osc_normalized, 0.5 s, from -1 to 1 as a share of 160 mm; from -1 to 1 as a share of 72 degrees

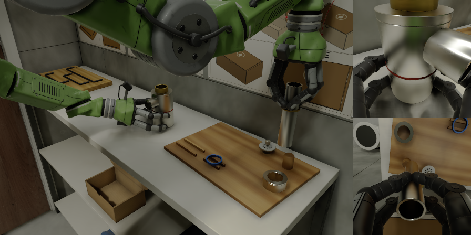R 515 -413 175, 1 0 -100, 21 98 0, 0, tips 19 -7 145, 18 7 145, -18 11 145, -18 -12 146. L 585 -42 32, 61 -75 -26, -78 -63 -1, 56, tips 18 36 146, 18 -36 146, -18 -37 146, -18 38 146. Base. Camera -93 -475 426, 78 44 -45, 48 -88 -3

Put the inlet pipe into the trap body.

[0.127, 0.642, 0.220, 0.000, 0.000, 0.000, 1.00, 0.000, 0.000, 0.000, 0.000, 0.000, 0.000, 0.000, 0.000, 0.000, 0.000, 0.000, 0.000, 0.000, 0.002, 0.000, 0.000, 0.000, 0.000, 0.35, 0.000, 0.000, 0.000, 0.000, 0.000, 0.000, 0.000, 0.000, 0.000, 0.000, 0.000, 0.000, 0.000, 0.000, 0.000]
